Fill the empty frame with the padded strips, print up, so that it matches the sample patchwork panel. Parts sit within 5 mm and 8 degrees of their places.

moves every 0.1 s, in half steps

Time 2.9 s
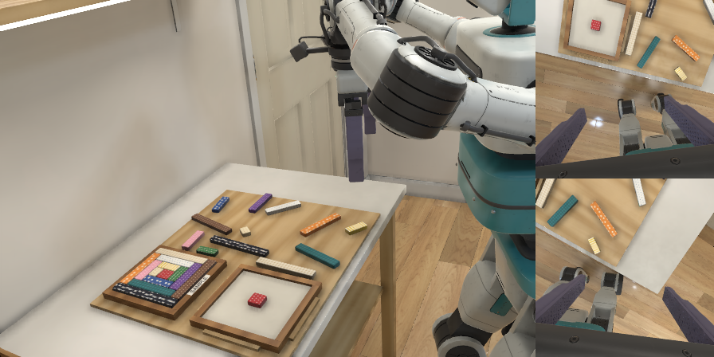C525 R548605538500600500512500599128e577550606 L529596462500600500511500599128e537542389

hold
B500500497
B501500489
B502500478
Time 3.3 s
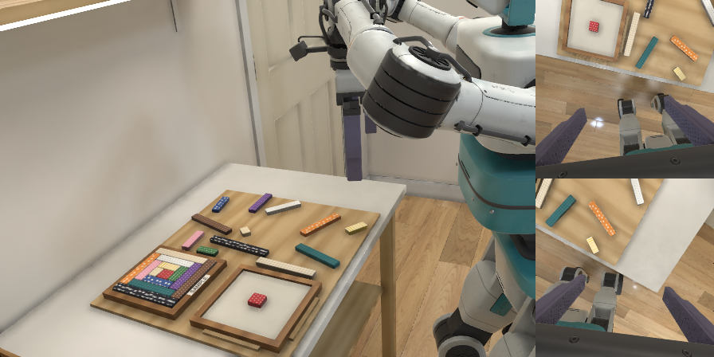C525 R548605539500600500513500599128e579550607 L529596463500600500513500599128e536542390

B502500466
R501500502 L499500503 B502500455
B503500446
R501500502 B504500439
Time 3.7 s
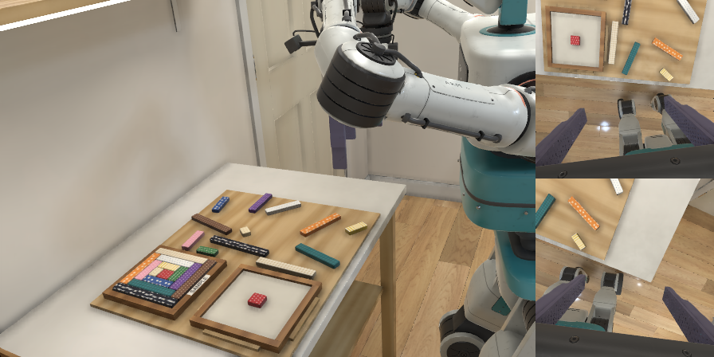C525 R557605550500600500528500596128e594550611 L526596478500600500528500596128e524542402

B505500433
B505499427
L501500502 B505499423
B505500422
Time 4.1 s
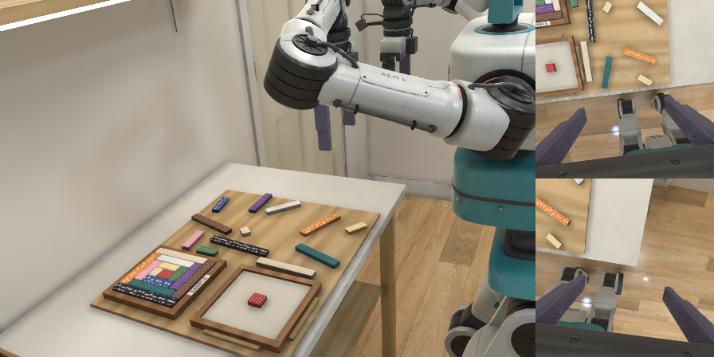C525 R570605561500600500546500589128e621550614 L526596497500600500546500589128e507542426

B505500422
B505500423
B505499426
B504499431
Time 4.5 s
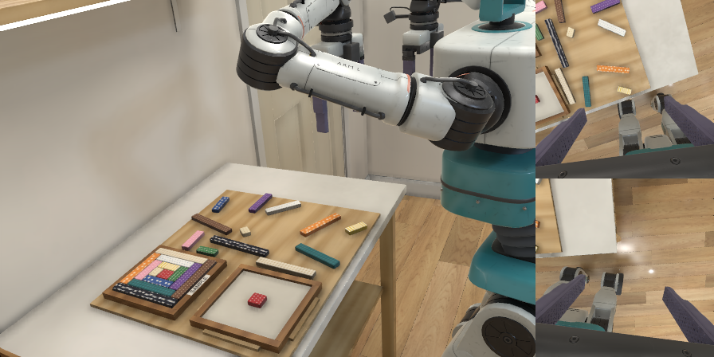C525 R588605571500600500565500576128e650550611 L530596519500600500565500576128e495542454

B504500438
B503500446
B503500454
L499500498 B502500464
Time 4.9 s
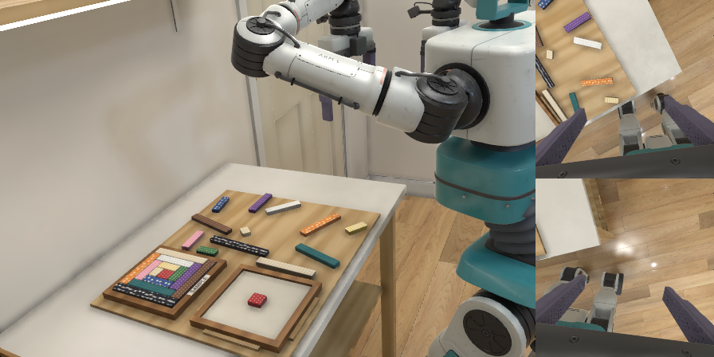C525 R603605576500600500578500563128e671550604 L537596535500600500578500563128e491542476

B502500475
B501500486
R497500499 L499500498
hold
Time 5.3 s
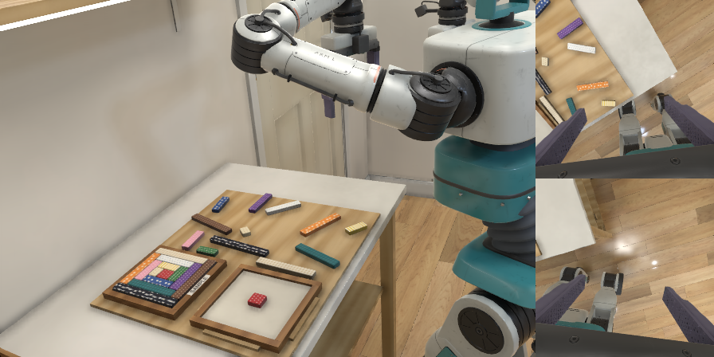C525 R606605577500600500580500560128e676550602 L539596538500600500580500560128e491542482

hold
hold
hold
L481516496500502500460
L460534490500504500460
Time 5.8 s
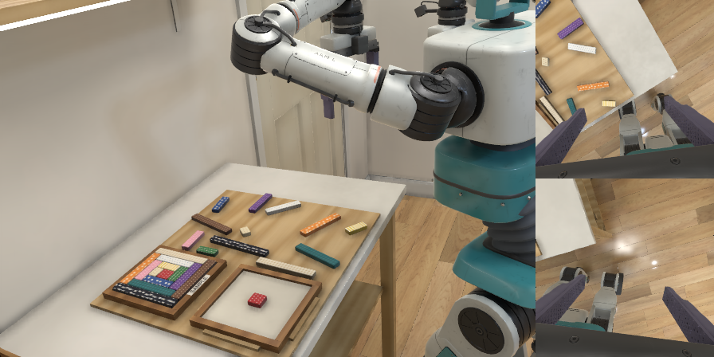C525 R606605577500600500580500560128e676550602 L537597538500600500580500560128e490543481

L441552485500508500460
L427564482500510500500
L418572478500510500460
L415574478501510502460
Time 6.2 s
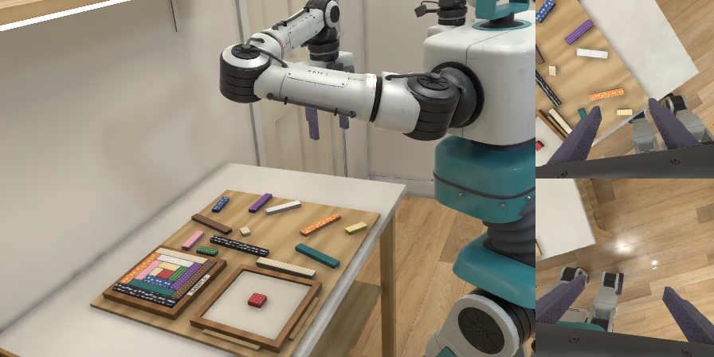C525 R606605577500600500580500560128e676550602 L522610534501600500584499554069e484554470

L413576479501510502465
L413574479498510501500e490536443
L413576479498510501500e494534449
L413574479501510502500e497534454
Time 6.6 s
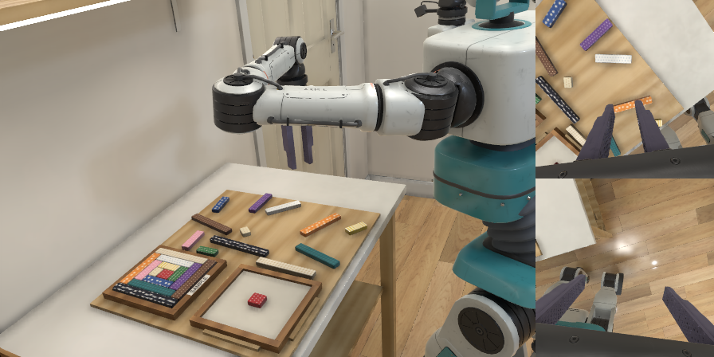C525 R606605577500600500580500560128e676550602 L503627530501600500588500547034e481563458

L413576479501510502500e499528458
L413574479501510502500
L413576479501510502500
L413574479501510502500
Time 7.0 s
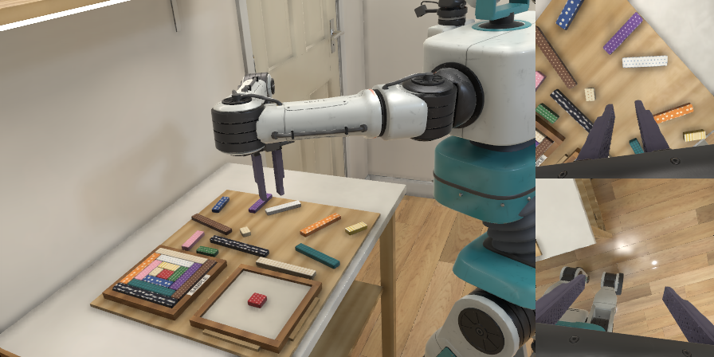C525 R606605577500600500580500560128e676550602 L487641526501600500591500541034e481569450

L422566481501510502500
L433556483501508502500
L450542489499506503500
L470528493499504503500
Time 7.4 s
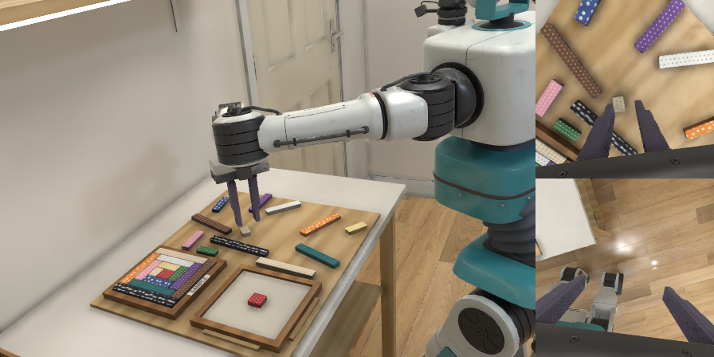C525 R606605577500600500580500560128e676550602 L470656521500600500594500535034e481573449

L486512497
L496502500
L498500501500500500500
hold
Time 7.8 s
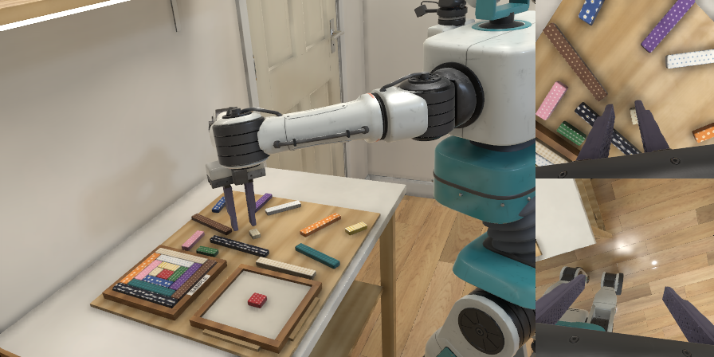C525 R606605577500600500580500560128e676550602 L468658521500600500594500534034e481574449

hold
hold
L529494486500498500500
L555492470502494499500
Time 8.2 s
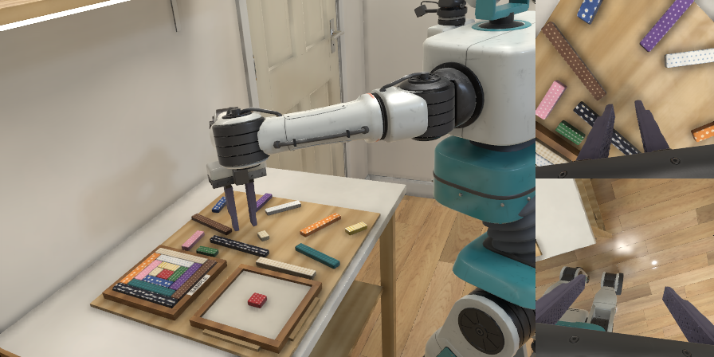C525 R606606577500600500580500560128e676550602 L470657520500600500594500534034e482574448

L555500468502492499500
L543512475500492500500
L525518487
L508518497e499500503
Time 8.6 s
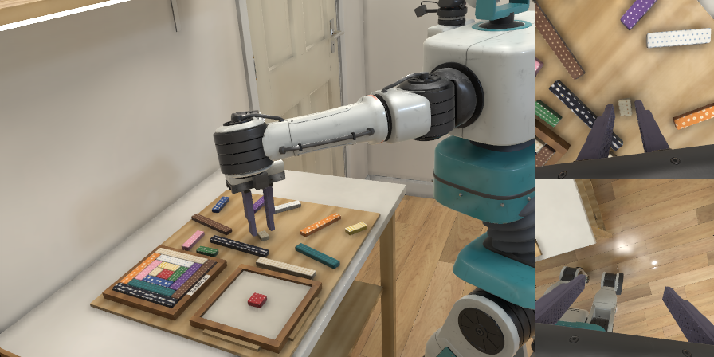C525 R606605577500600500580500560128e676550602 L479659515499600500592500539034e483574441

L500514500e499498506
L500508500e499498503
L500504500
hold
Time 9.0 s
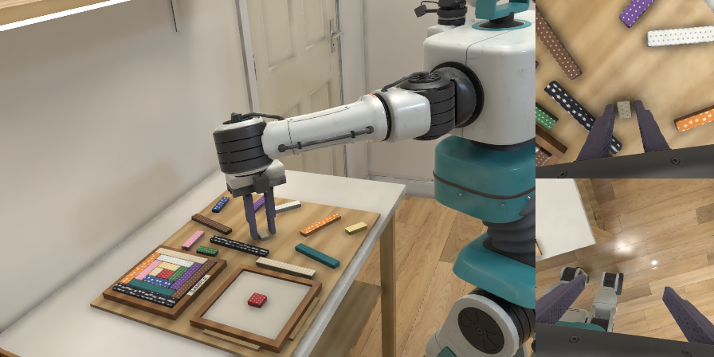C525 R606605577500600500580500560128e676550602 L479661515500600500592500539034e483574442

hold
L500500500500500500482
hold
hold
hold
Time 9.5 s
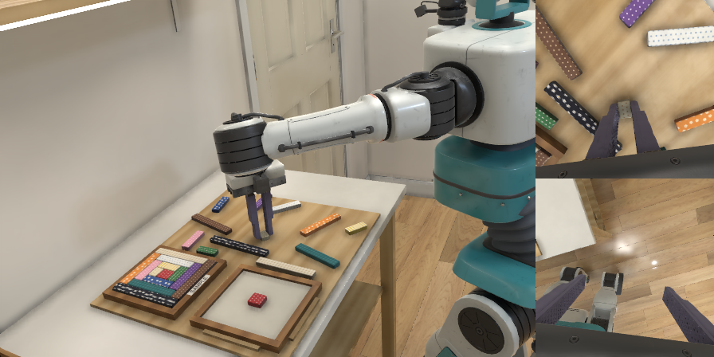C525 R606605577500600500580500560128e676550602 L479661515500600500592500539021e483574442

hold
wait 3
L500482500
L500464496500502500500
L497456476500510500500
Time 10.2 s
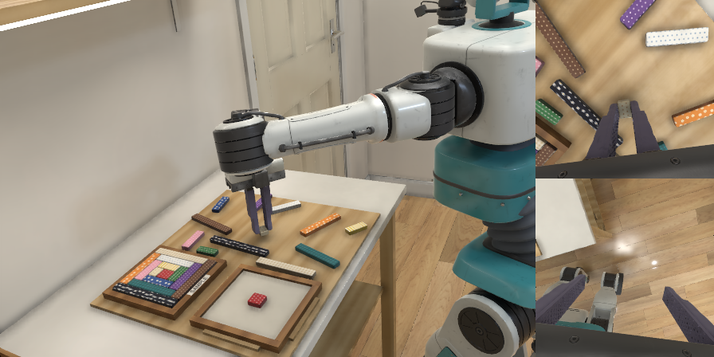C525 R606605577500600500580500560128e676550602 L479656514500600500593500537021e483573441

L495460447500522500500
L490476417499536498500
L487490397499546498500
L487498385500550500500
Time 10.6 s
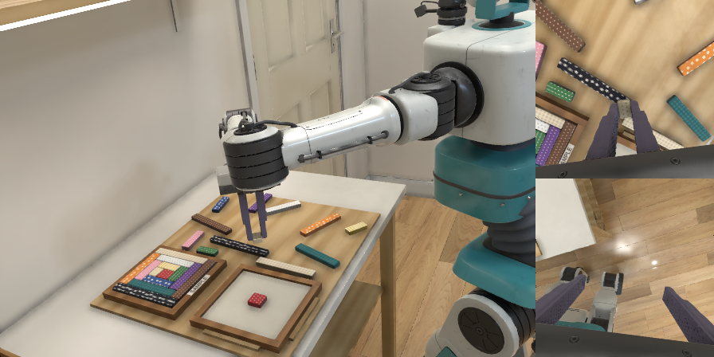C525 R606605577500600500580500560128e676550602 L477652498500600501599500515021e488572424

L485500379498550501500
L486502376498550501500
L485502379497550499500e575500417
L487506390497548499500e569504433
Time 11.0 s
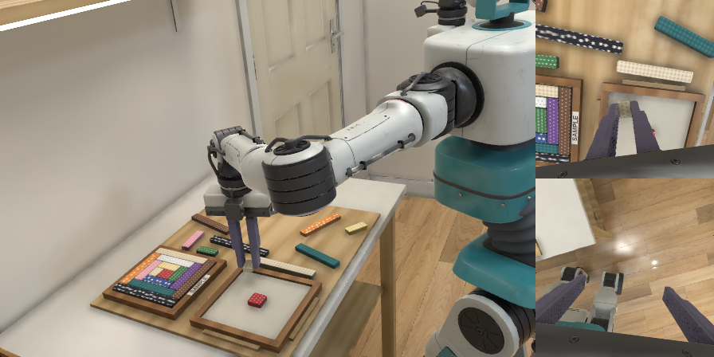C525 R606606577500600500580500560128e676550602 L473652469500600501596500473021e503572403

L490510405498542501500
L491512430500532500500
L495514454500522500500
L496510479498512501500
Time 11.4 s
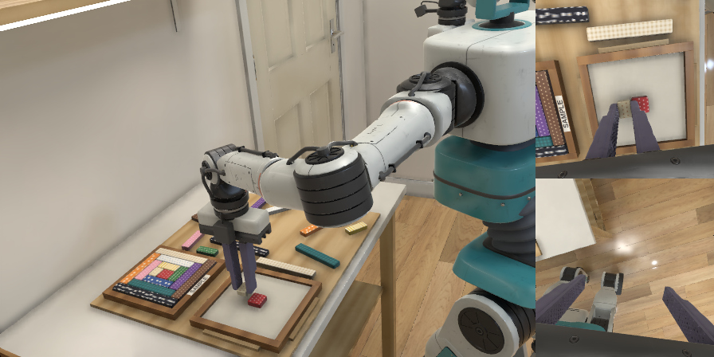C525 R606605577500600500580500560128e676550602 L472655455500600501588500453021e513572395

hold
hold
L501506502
L503514501
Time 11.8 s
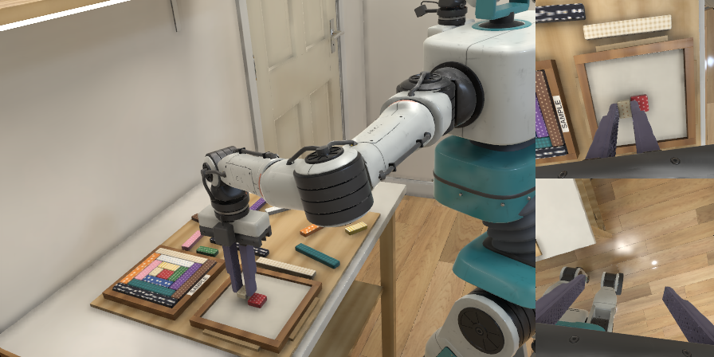C525 R606605577500600500580500560128e676550602 L472656455500600500588500453021e513571394

L501514502
L500510500502500499510
L500504500500500500505
L500500500500500500500
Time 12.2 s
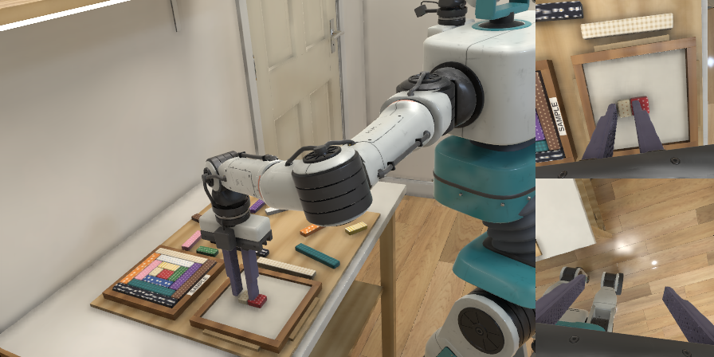C525 R606605577500600500580500560128e676550602 L472657455500600500588500453029e513571395

hold
hold
hold
L500492500
L502484503500502500508
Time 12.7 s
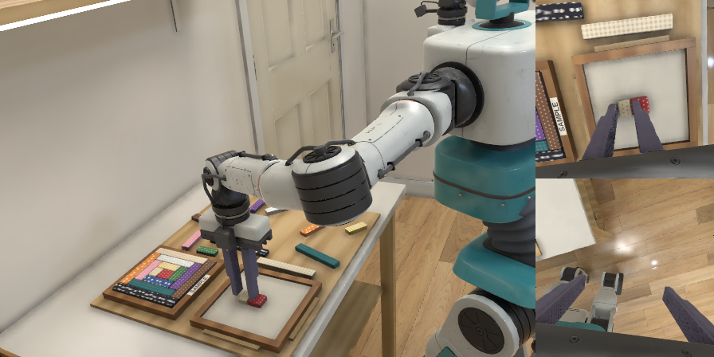C525 R606605577500600500580500560128e676550602 L472657455500600500588500453026e513571395

L518478517500506500500
L538478535500510500500
L560486554500516500500e487504513
L574496569500522500500e472504523
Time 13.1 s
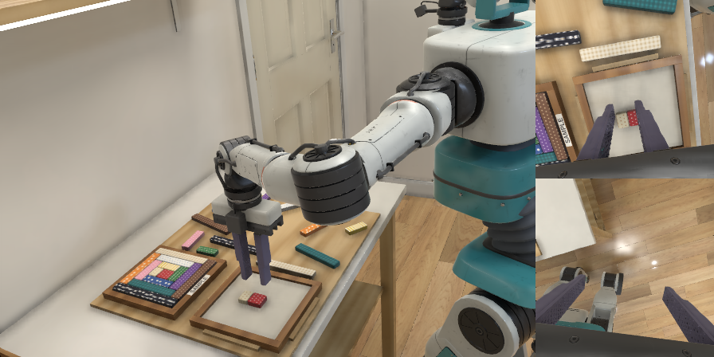C525 R606606577500600500580500560128e676550602 L480653462500600500584500446034e512571395

L582500581500526500500e459502536
L587500582499526498500e445502549
L588500584499524498500
L588500584502524499500
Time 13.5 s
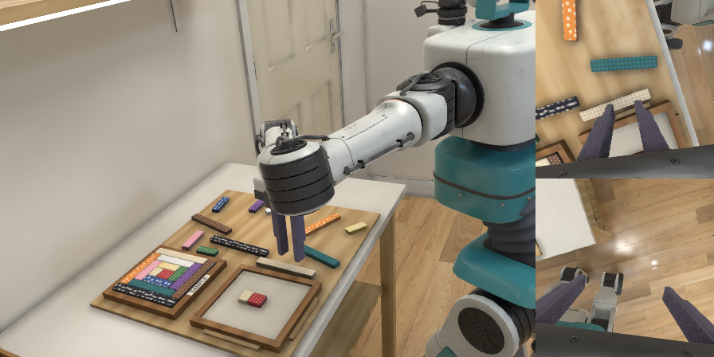C525 R606605577500600500580500560128e676550602 L498652480499600499573500431034e500572406

L584500589502524499500
L581500591502524499500
L583500590501526497500e434500636
L587502585501526497500e450502645
